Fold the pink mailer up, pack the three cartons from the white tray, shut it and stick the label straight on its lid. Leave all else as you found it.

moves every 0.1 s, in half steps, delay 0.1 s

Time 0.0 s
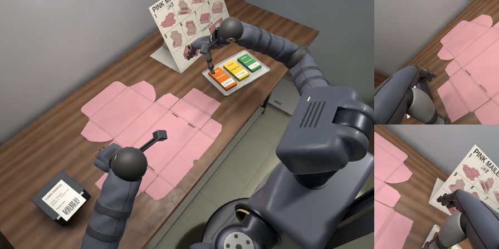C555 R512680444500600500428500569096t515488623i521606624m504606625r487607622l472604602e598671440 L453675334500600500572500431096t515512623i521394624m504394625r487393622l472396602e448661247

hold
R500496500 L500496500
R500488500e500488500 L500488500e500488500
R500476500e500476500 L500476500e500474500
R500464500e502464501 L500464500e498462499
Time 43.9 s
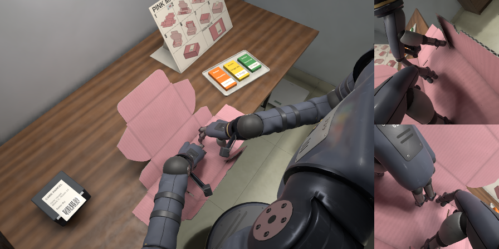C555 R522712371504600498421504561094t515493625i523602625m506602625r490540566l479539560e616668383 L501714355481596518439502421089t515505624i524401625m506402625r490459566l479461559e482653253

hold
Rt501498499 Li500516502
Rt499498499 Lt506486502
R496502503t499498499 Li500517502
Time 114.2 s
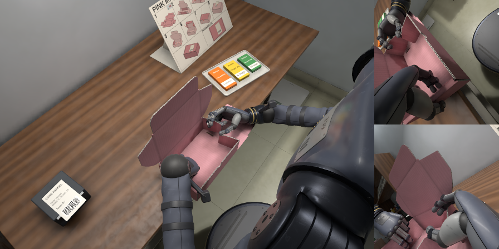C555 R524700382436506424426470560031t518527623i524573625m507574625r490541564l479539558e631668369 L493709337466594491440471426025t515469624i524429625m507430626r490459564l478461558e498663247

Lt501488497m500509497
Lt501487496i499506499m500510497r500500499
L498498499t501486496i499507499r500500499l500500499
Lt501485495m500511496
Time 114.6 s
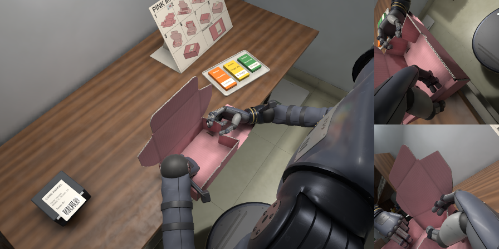C555 R524700382436506424426470560031t518527623i524573625m507574625r490541564l479539558e631668369 L493709337466594491440471426024t515469624i523430625m506430626r490459562l479460556e498662247

hold
L496500498t501483495i499508498m500512496r499499499l500500499
hold
L498498499t502482494i499509498m499513496r500499499
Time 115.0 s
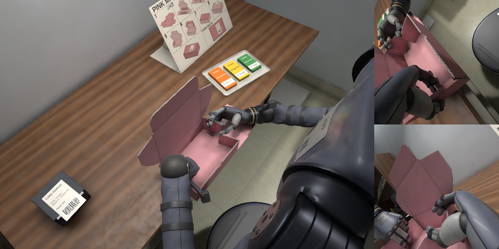C555 R524700382436506424426470560031t518527623i524573625m507574625r490541564l479539558e631668369 L493709336466594491440471426021t515467624i523430625m507431625r490459561l479460555e498662247

Lt502482493i499510497m499514495r500500499
Lt502481493i499510498
L500500500t502480493i499510498m500513495r500500499
Lt502479492m500513495l500500499
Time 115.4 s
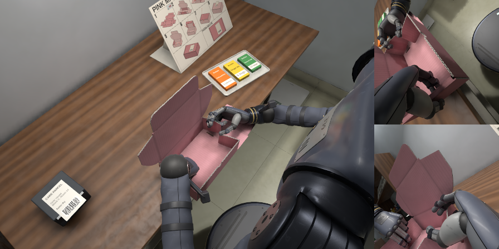C555 R524700382436506424426470560031t518527623i524573625m507574625r490541564l479539558e631668369 L493709336466594491440471426016t515465623i523434624m506435625r490459560l478460555e498662247

Lt502478491i499510497
Lt502476490m499513495r500500499
hold
Lt502474489i499509498m499512495l501499499
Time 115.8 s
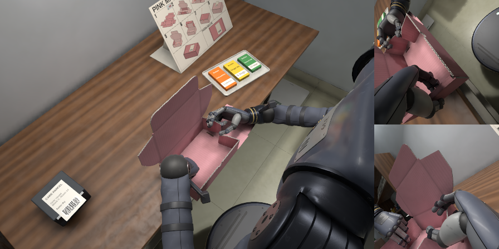C555 R524700382436507424426470560031t518527623i524573625m507574625r490541564l479539558e631668369 L493709336466594491440471426011t516464623i523437624m506438624r490458560l478460554e498662246

L502498505t503473488i500509498m499512495r500500499
Lt503472487i500509497m499512494
Lt503471486i499510497m499512495
Lt502470486m500511495
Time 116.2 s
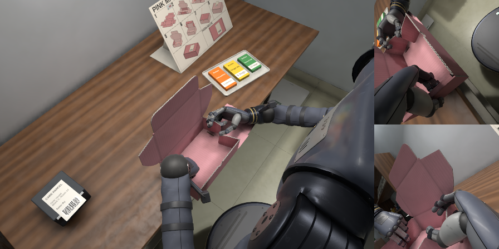C555 R524700382436507424426470560032t518527623i524573625m507574625r490541564l479539558e631668369 L493709336466593491440470426005t516461623i523440624m506442623r490458559l479459553e498662247

Lt503469485i498509497m500512495r500500499
Lt501482493i499505498m500507497
Lt500499499i500501499m499501499r500500501
Lt500502500i501499500m499499500r500500501
L500500504t500502500i501498500m500498500
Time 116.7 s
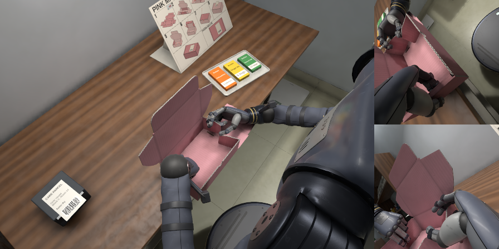C555 R524700382436507424426470560032t518527623i524573625m507574625r490541564l479539558e631668369 L493708336466594491440471426007t516463624i523440624m505441623r490458559l479459553e498662247

Lm500498500
Li500499500m500499500
L499496502502500496500t499499499i500502500m500501500
L500486500506498492500i500503500m500501500
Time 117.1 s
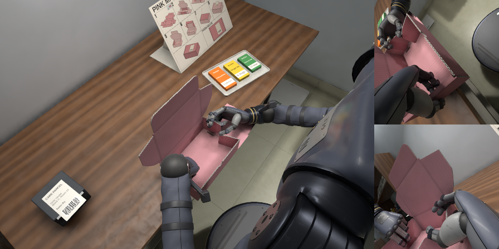C555 R524700382436507424426470560032t518527623i524573625m507574625r490541564l479539558e631668369 L493708336466594491440471426011t516465624i523438624m505440623r490458559l479459553e498662247

L498480499510498485500t499498499
L497482496514500480500
L495490497518500477500t500497499
L493494497520500476500
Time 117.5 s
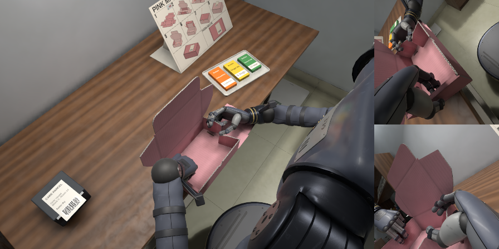C555 R524700382436506424426470560031t518527623i524573625m507573625r490541564l479539558e631668369 L493705336477597499438485423010t516465623i524441624m505441623r490458559l479459553e497661244

L494498495522500477500t500497499
L495500496522500477500t500497499e512496470
L495502496518498482500i499501499
hold
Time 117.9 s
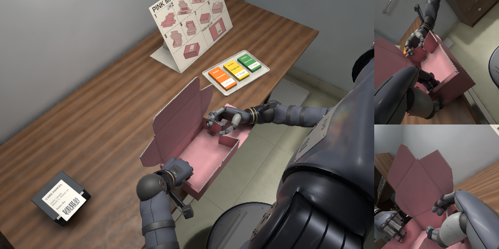C555 R524700382436506424426470560031t518527623i524573625m507573625r490541564l479539558e631668369 L493705336494599515437508423008t516464623i524441624m505440624r490458559l479459553e498659237

Li499502499
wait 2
Lt501499500i500503500m500501499
hold
L497502501
L496502498i500503499
hold
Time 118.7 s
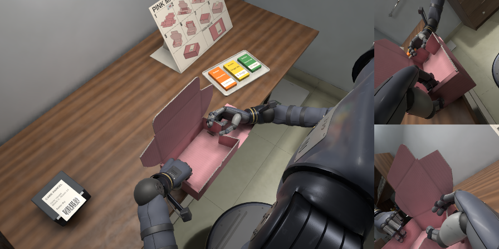C555 R524700382436506424426470560031t518527623i524573625m507573625r490541564l479539558e631668369 L492705336495598517438510422008t516464623i523441624m505440623r490458559l479459553e499659236

hold
R511474496501498498500 Lt500502500i500501498m500499499
R519446493503496495500t497488502i500506501m499506501r500499501l500500501 L498496499498500499500t500516501i500489500m500487501r500501503l500501502
R525444503513492491500t499478503i500519502m500518502 L502472501490500497500t500529501i500476501m501476502r500502504l501502503
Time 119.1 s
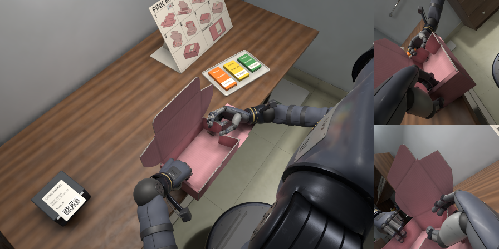C555 R525698382436507423425471560034t516524623i524573625m506573625r490541564l479539558e633668369 L492705336495598517438510422008t516464623i523441624m505440623r490458559l479459553e499659235

R530466517522488486500t500473501i500524501m500527501r500500502l500500501 L506446505482500496500t499533500i500467501m501472502r500501504l501502503
R529480527526484484500t500477499i500522499m500523499l500500501 L509438513479500497500t499526500i500473501m501476501r500501503l500501503
R526486528526484484500e532456571 L513444524486500502500t499514500i500485500
R525486526528484484500 L525462541500500513500r500500502l500500502
